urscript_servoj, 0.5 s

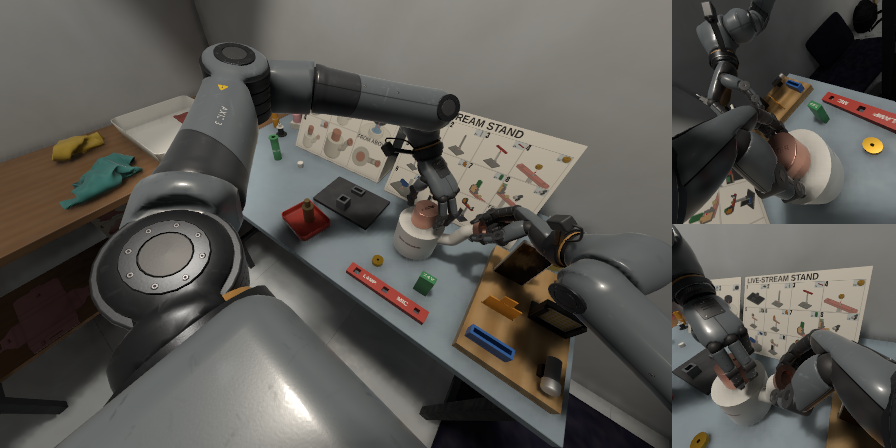R joints 45 51 -52 118 53 -44 75, 559 35 962, -15 67 -73, 98 22 0, 25, tips 17 24 123, 25 65 124, 6 66 124, -14 61 121. L joints 88 69 -88 96 135 -62 -69, 551 154 941, 0 2 -100, 20 98 2, 72, tips 17 -2 124, 28 -91 125, 6 -91 125, -13 -40 67. Torso joints 614. Base. Head 42 50. Camera 108 53 1364, 48 43 -76, 67 -74 0
servoj([0.7846, 0.8979, -0.9050, 2.0621, 0.9204, -0.7638, 1.3140]) # right
rq_move(190) # right
set_thumb([0.017, 0.024, 0.123]) # right
set_index([0.025, 0.065, 0.124]) # right
set_middle([0.006, 0.066, 0.124]) # right
set_ring([-0.014, 0.061, 0.121]) # right
servoj([1.5347, 1.2016, -1.5284, 1.6835, 2.3577, -1.0894, -1.2112]) # left
rq_move(63) # left
set_thumb([0.017, -0.002, 0.124]) # left
set_index([0.028, -0.091, 0.125]) # left
set_middle([0.006, -0.091, 0.125]) # left
set_ring([-0.013, -0.040, 0.067]) # left
set_torso([0.614])
set_base([0.000, 0.000, 0.0000])
set_head([0.7386, 0.8691])

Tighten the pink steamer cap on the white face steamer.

servoj([0.7892, 0.9021, -0.9026, 2.0654, 0.9308, -0.7687, 1.3127]) # right
rq_move(229) # right
set_thumb([0.021, 0.046, 0.117]) # right
set_index([0.024, 0.048, 0.118]) # right
set_middle([0.005, 0.060, 0.123]) # right
set_ring([-0.014, 0.060, 0.121]) # right
servoj([1.8365, 1.3943, -1.9713, 2.1027, 1.8122, -0.4827, -0.0734]) # left
set_torso([0.612])
set_head([0.7357, 0.8669])
